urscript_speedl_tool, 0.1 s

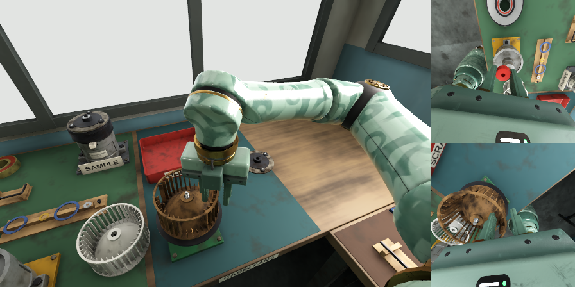R 1 343 252, 0 100 0, 99 0 -17, 32. L -429 265 87, 0 100 1, -7 -1 100, 28. Base. Camera 1339, 0 63 78, 100 0 0

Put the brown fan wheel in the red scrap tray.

speedl(in_tool([-0.001, -0.003, 0.006, 0.00, 0.00, 0.00]), a=5) # right
rq_move(181) # right
speedl(in_tool([0.000, 0.000, 0.000, 0.00, 0.00, 0.00]), a=5) # left
rq_move(254) # left
set_base([0.000, 0.000, 0.00])
